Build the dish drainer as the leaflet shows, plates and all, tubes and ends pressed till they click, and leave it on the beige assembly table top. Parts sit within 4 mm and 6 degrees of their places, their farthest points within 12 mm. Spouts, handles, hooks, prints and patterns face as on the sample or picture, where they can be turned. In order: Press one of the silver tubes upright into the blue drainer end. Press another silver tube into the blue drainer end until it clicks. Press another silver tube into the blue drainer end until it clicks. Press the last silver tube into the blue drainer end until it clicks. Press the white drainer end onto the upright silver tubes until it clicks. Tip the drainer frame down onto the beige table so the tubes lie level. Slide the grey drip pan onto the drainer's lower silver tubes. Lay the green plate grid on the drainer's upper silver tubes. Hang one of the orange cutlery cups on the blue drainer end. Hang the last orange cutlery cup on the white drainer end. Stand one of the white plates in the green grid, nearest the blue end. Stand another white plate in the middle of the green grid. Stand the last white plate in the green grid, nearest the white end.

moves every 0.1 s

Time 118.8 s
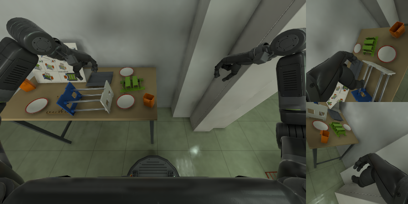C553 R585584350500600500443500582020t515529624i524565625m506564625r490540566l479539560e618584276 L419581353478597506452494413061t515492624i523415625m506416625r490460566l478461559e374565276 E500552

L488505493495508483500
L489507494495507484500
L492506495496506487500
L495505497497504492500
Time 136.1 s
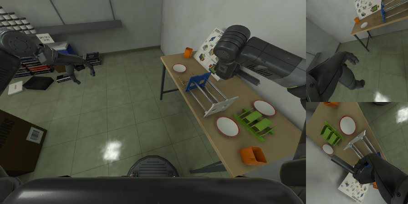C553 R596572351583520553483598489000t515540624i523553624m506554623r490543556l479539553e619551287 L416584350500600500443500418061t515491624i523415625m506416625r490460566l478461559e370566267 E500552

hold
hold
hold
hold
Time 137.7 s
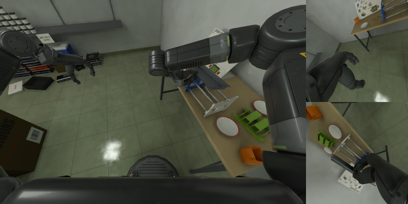C553 R549581349591497542503600501000t515540624i523553624m506554623r490543556l479539553e570526312 L416584350500600500443500418061t515491624i523415625m506416625r490460566l478461559e371566267 E500552

R474545498502503496500e457528512
R480549498501503496500e465537510 Le500501500
R485551498501502497500e471539507
R489551499502502497500
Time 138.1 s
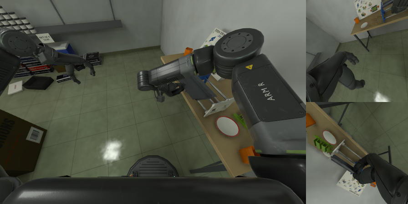C553 R540600349592491537508600503000t515540624i523553624m506554624r490543556l479539553e554539316 L417584350500600500443500418061t515491624i523415625m506416625r490460566l478461559e371566267 E500552

R492551499502502497500e483551502
R495550499501501497500e492559499
R498543498501501498500e498555496
R499534499501501498500e498545494
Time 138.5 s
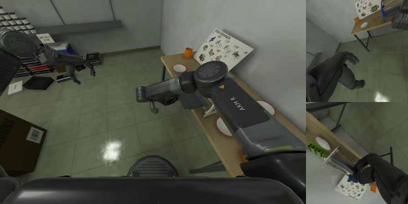C553 R537621348593488534512599504000t515540624i523553624m506554624r490543556l479539553e550561316 L417585350500600500443500418061t515491624i523415625m506416625r490460566l478461559e371566267 E500552

R499524499e498534494
R499518499e498527494
R500511499e499518495
R501507499501500499500e499513496
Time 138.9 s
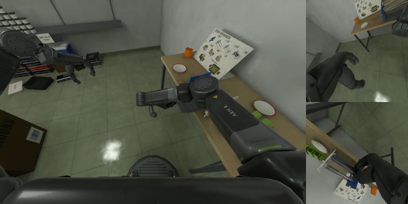C553 R536629348593486534513599504000t515540624i523553624m506554624r490543556l479539553e550573313 L416584350500600500443500418061t515491624i523415625m506416625r490460566l478461559e371566267 E500552

hold
R501500499
hold
hold
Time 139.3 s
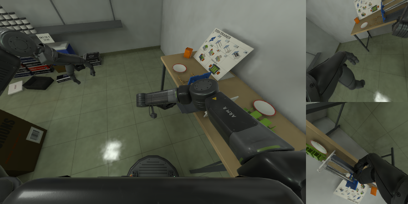C553 R536630348593486533513599505000t515540624i523553624m506554624r490543556l479539553e550574313 L416584350500600500443500418061t515491624i523415625m506416625r490460566l478461559e371566267 E500552

hold
R501499499500500499500
R502498499
hold
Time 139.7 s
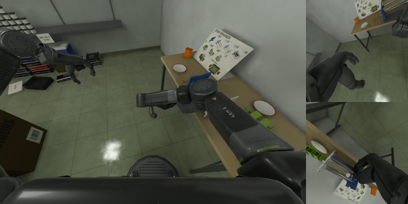C553 R536630348593486534514599505000t515540624i523553624m506554624r490543556l479539553e549574313 L416584350500600500443500418061t515491624i523415625m506416625r490460566l478461559e371566267 E500552

R502498499
hold
hold
R509499501500499499500
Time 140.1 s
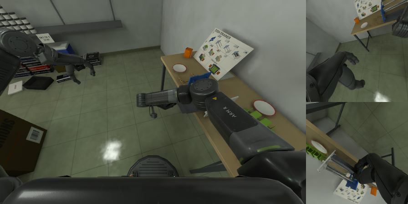C553 R536630348593486534514599505000t515540624i523553624m506554624r490543556l479539553e550574313 L416584350500600500443500418061t515491624i523415625m506416625r490460566l478461559e371566267 E500552

R517500504500498499500
R525501506500498499500
R528501507500498499500
R530502508501498499500
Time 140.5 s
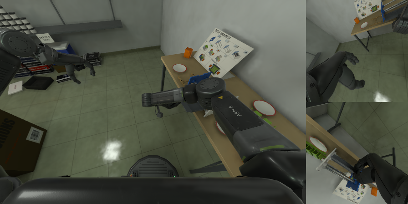C553 R545631351592485536514599505000t515540624i523553624m506554624r490543556l479539553e557573314 L416584350500600500443500418061t515491624i523415625m506416625r490460566l478461559e371566267 E500552

R530503509
R531504509500499499500
R532504510
R531504510
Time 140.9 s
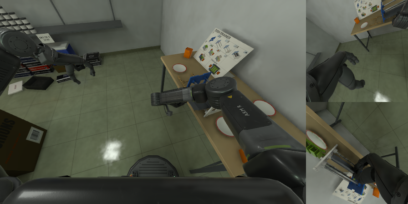C553 R557633355591485538515599505000t515540624i523553624m506554624r490543556l479539553e566572313 L416584350500600500443500418061t515491624i523415625m506416625r490460566l478461559e371566267 E500552

R531504510
R531504510e515496498
R529505509e513497498
R524504508e511498498
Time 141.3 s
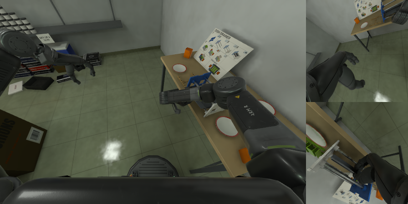C553 R569635360591484538515599505000t515540624i523553624m506554624r490543556l479539553e572571312 L416585350500600500443500418061t515491624i523415625m506416625r490460566l478461559e371566267 E500552

R520504506
R517503505
R516504504
R514504503500500501500
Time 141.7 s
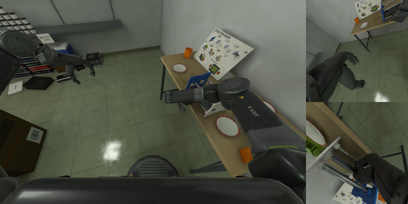C553 R576637362591484537515599505000t515540624i523553624m506554624r490543556l479539553e575572312 L416584350500600500443500418061t515491624i523415625m506416625r490460566l478461559e371566267 E500552

R511504503499500503500
R506504501498500507500
R502504499496500511500
R500505499495500515500
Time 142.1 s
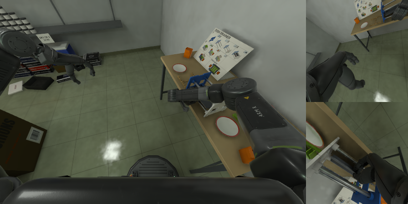C553 R579640363592494538505600502000t515540624i523554624m506554624r490543556l479539553e580571311 L416584350500600500443500418061t515491624i523415625m506416625r490460566l478461559e371566267 E500552

R500506499494500518500
R500508499493500519500
R500507499493500518500
R501508499494500518500
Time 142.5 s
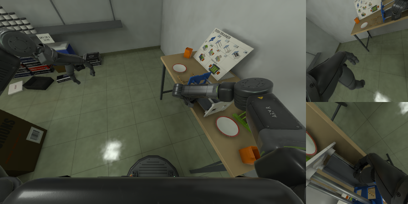C553 R578644363591521537480598493000t515542623i523554625m506554624r490543556l479539553e588569308 L416584350500600500443500418061t515491624i523415625m506416625r490460566l478461559e371566267 E500552

R501507499494500517500e517495493
R501505499495500513500
R500502500497500509500
R500501499499500505500
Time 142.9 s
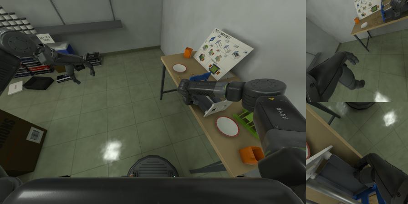C553 R578647363585540535462591486000t515542623i523555625m506556625r490543556l479539553e593568306 L416584350500600500443500418061t515491624i523415625m506416625r490460566l478461559e371566267 E500552

hold
R501500499500500501500
hold
hold
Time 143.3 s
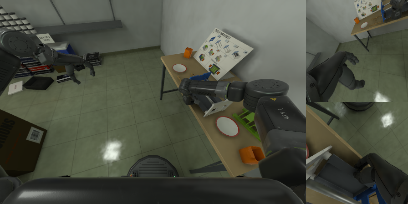C553 R578647363584542535460591486000t514542623i523555625m506556625r490543556l479539553e594567306 L416584350500600500443500418061t515491624i523415625m506416625r490460566l478461559e371566267 E500552

Rt500509497i499496499m500496498
R501501499t500499500i500499500m500499500
Ri500501500m500501500
Rt500499500i500502500m500502500
Rt500499500i500503500m500503500
Rt500498500i500503500m500503500
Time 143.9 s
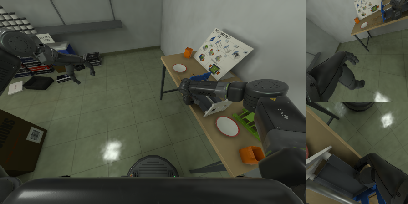C553 R578648363584542535460591486004t515539623i523557625m506558625r490543556l479539553e594568306 L416584350500600500443500418061t515491624i523415625m506416625r490460566l478461559e371566268 E500552

Rt500493500i500505500m500505500r500498503l500500502
Rt500491500r500499503l500500503
Rt500492501i501503500r500498506
Rt500497501i501502500r500499504
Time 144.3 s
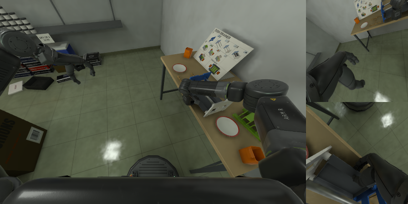C553 R578648363584542535460591486017t514531624i523562625m506563625r490542560l479539556e594568305 L416584350500600500443500418061t515491624i523415625m506416625r490460566l478461559e371566267 E500552

Rr500500504l500500502
Rr500500502
Rr500500502
Rr500500502l501500502
R498499498r500500502
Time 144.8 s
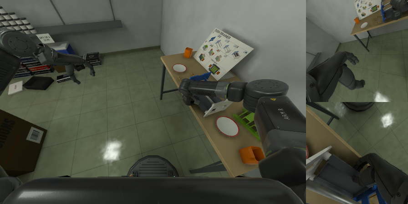C553 R578648363584542535460591486018t515530624i524563625m506563625r490541565l479538559e594568305 L416584350500600500443500418061t515491624i523415625m506416625r490460566l478461559e371566267 E500552

R493499496
R487498494r500499501
R483497493
R481492493
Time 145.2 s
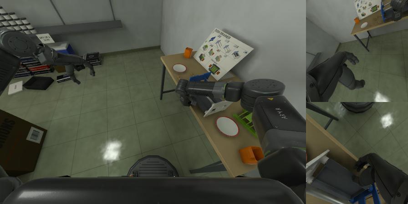C553 R572647361584542535460591486018t515530624i524563625m506563625r490540566l479539560e592568306 L416584350500600500443500418061t515491624i523415625m506416625r490460566l478461559e371566267 E500552

R481484492
R482480493
R486483494
R492490496
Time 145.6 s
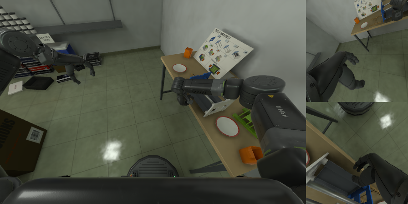C553 R566641358584542535460591486018t515530624i524563625m506563625r490540566l479539560e591565308 L416584350500600500443500418061t515491624i523415625m506416625r490460566l478461559e371566267 E500552

hold
R501498499
hold
hold
R501491499499500502500t500495500i500505500m500506500
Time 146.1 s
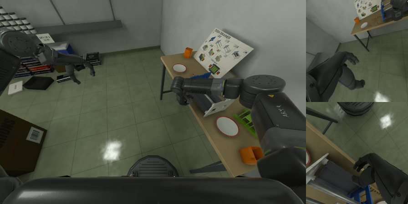C553 R565640358584542535460591486018t515530624i524563625m506563625r490540566l479539560e590565308 L416584350500600500443500418061t515491624i523415625m506416625r490460566l478461559e371566267 E500552

R501480499499501504500t500489500i500511500m500512500
R501466500499502506500t501484500i500515500m500516500e512480497
R501457500498502509500t501482500i500517500m500517500e514475496
R502447501497502511500t500483500i500517500m500516500
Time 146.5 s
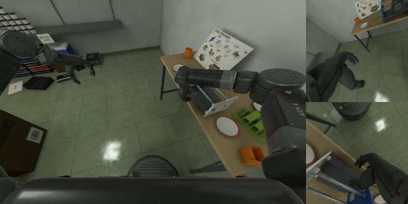C553 R565626358580552532451586485055t515512625i524582625m506582625r490540566l479539560e595558307 L416585350500600500443500418061t515491624i523415625m506416625r490460566l478461559e371566267 E500552

R502445500497503511500
R502446500497503510500
R502451500497503509500
R502462500498502508500
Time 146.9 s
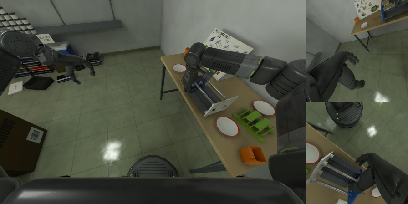C553 R565606359572563527439577483072t515504625i524590625m506590625r490540566l479539560e601549303 L416585350500600500443500418061t515491624i523415625m506416625r490460566l478461559e371566267 E500552

R501475499499501505500
R501487499499501502500
hold
R501499500
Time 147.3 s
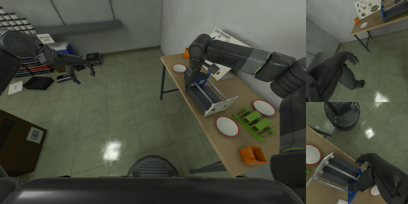C553 R565601358571566525436575483072t515503625i524590625m506590625r490540566l479539560e602547302 L416585350500600500443500418061t515491624i523415625m506416625r490460566l478461559e371566267 E500552

hold
hold
B503500496
B511501485
